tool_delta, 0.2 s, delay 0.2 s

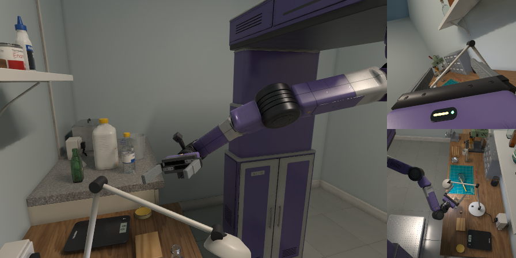R -73 244 530, -30 -7 -95, -93 23 28, 110. Camera 589, 0 22 98, 100 0 0

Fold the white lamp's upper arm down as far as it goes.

done
